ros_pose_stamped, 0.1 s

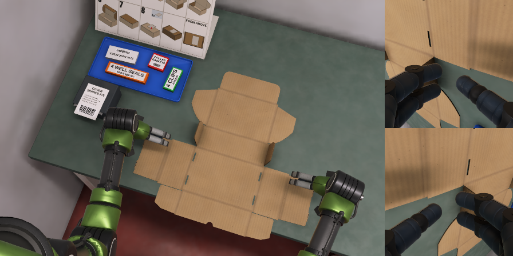R 539 -222 931, 19 61 -77, -15 79 60, 14, tips 0 -16 146, 12 15 147, -12 15 147. L 539 218 931, 19 -61 -77, 14 79 -60, 15, tips 0 16 146, 12 -15 147, -12 -15 147. Base. Camera 140 -11 2218, 34 11 -94, 30 -95 0
right_pose: {position: {x: 0.5392, y: -0.2220, z: 0.9308}, orientation: {x: -0.039, y: 0.939, z: 0.322, w: 0.113}}
right_gripper: {position: 0.0143}
right_thumb: {thumb_x: 0.0000, thumb_y: -0.0161, thumb_z: 0.1457}
right_index: {index_x: 0.0115, index_y: 0.0155, index_z: 0.1467}
right_middle: {middle_x: -0.0115, middle_y: 0.0151, middle_z: 0.1466}
left_pose: {position: {x: 0.5387, y: 0.2180, z: 0.9315}, orientation: {x: 0.037, y: 0.939, z: -0.322, w: 0.113}}
left_gripper: {position: 0.0147}
left_thumb: {thumb_x: 0.0000, thumb_y: 0.0165, thumb_z: 0.1460}
left_index: {index_x: 0.0115, index_y: -0.0154, index_z: 0.1469}
left_middle: {middle_x: -0.0115, middle_y: -0.0153, middle_z: 0.1468}
base: {forward: 0.0000, left: 0.0000, turn_left: 0.000}

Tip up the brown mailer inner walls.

right_pose: {position: {x: 0.4987, y: -0.2798, z: 0.9120}, orientation: {x: -0.038, y: 0.933, z: 0.344, w: 0.101}}
right_thumb: {thumb_x: 0.0000, thumb_y: -0.0160, thumb_z: 0.1457}
right_index: {index_x: 0.0115, index_y: 0.0150, index_z: 0.1468}
right_middle: {middle_x: -0.0115, middle_y: 0.0150, middle_z: 0.1468}
left_pose: {position: {x: 0.4980, y: 0.2757, z: 0.9124}, orientation: {x: 0.035, y: 0.933, z: -0.344, w: 0.101}}
left_gripper: {position: 0.0144}
left_thumb: {thumb_x: 0.0000, thumb_y: 0.0163, thumb_z: 0.1461}
left_index: {index_x: 0.0115, index_y: -0.0152, index_z: 0.1469}
left_middle: {middle_x: -0.0115, middle_y: -0.0152, middle_z: 0.1469}
base: {forward: -0.0001, left: 0.0000, turn_left: 0.000}
